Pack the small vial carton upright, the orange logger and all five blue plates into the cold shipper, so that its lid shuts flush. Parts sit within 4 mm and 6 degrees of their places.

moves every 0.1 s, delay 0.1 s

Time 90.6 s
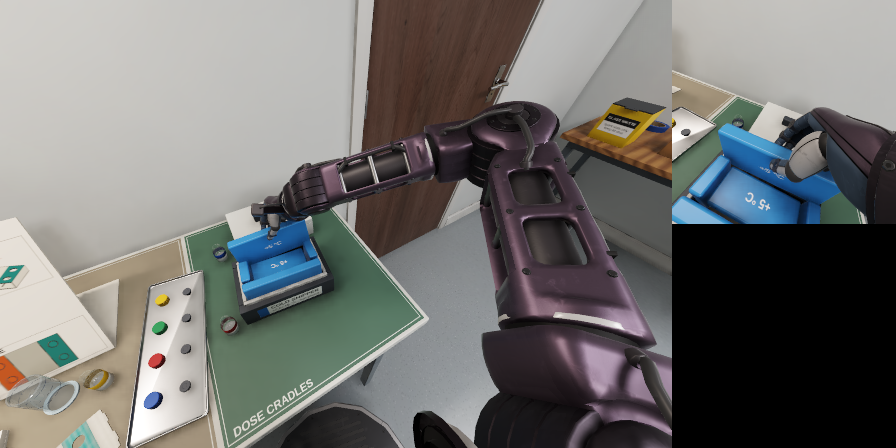C546 R463597335464592485459499591014t512526604i519553605m504552605r491536547l482535542e553537317

R496506497
R495504496
R496506497500500501500
R499508499499500503500
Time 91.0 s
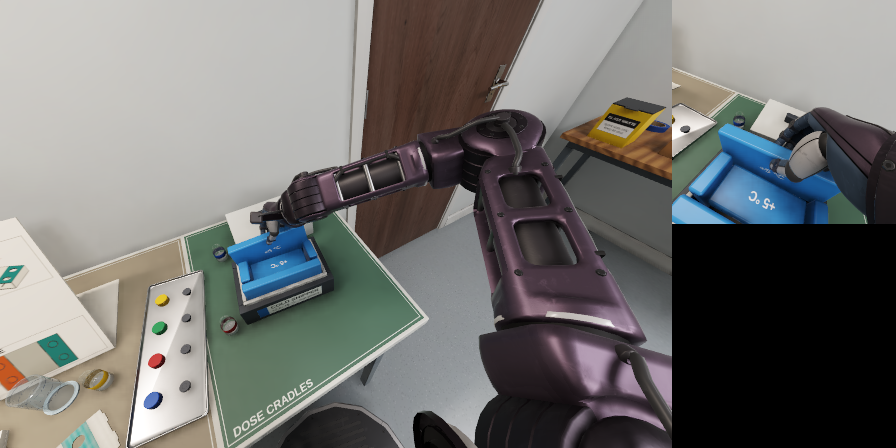C546 R462600334464592485459499591014t512526604i519553605m504552605r491536547l482535542e552539318

R503510501498500505500
R506514502497500506500
R506517502497500506500
R504518501498500504500e508517499
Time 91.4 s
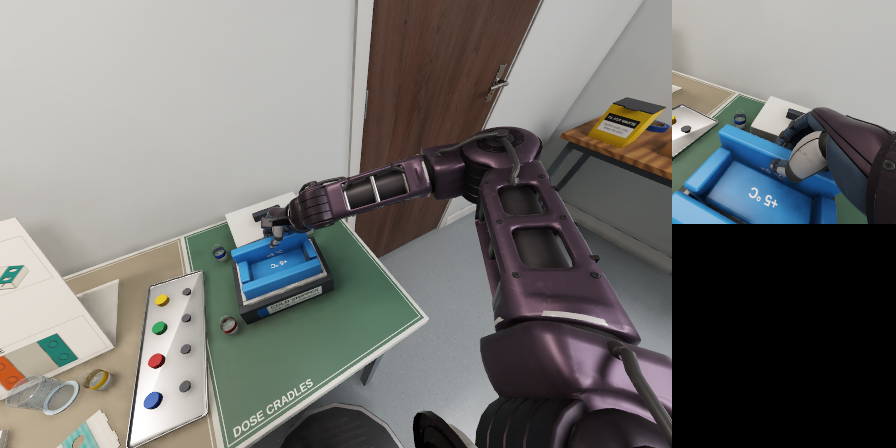C546 R463605335458589483459499591014t512525604i519552605m504552605r491536547l482535542e555545318

R502517500e503513500
R500511499e500508501
Re499501500
hold
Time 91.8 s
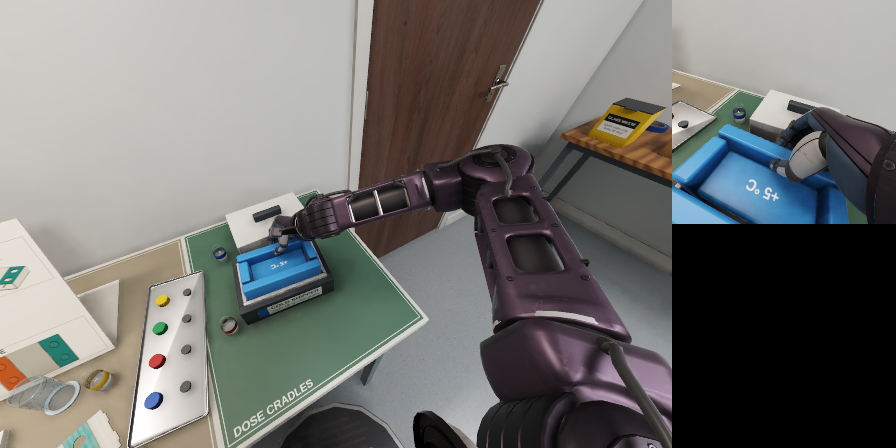C546 R464612335456588481459499591014t512525604i519552605m504552605r491536547l482535542e556551317

hold
R500499499
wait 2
R499498498t501518494i499491497m500489495
R499497498t500506498i500497499m500496498
Rt500499500i500501500m500501500
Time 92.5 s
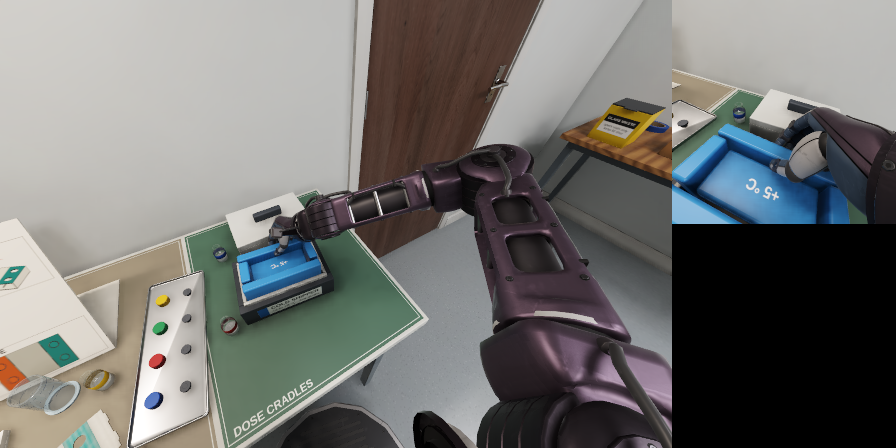C546 R464611335456588481459499591014t512525604i519552605m504552605r491536547l482535542e556551318

R499496499t500497500i500503500m500503500
R500490499t500496500i500505500m500505500
R499483501t501489500i500512500m500512500r500500503l501498502
R496478510500499500500t501491500i501510500m501510500r500499503l500499504
